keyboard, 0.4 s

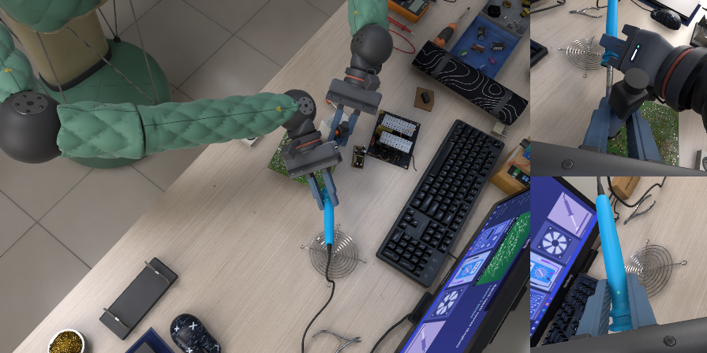R 200 926 343, 37 40 -84, -84 53 -12, 19. L 224 895 481, -27 57 -78, -95 -2 32, 18. Base. Camera 1036, 6 92 39, 100 -7 0

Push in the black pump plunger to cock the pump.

R> f1 w2 e1 x19 L> f4 x17
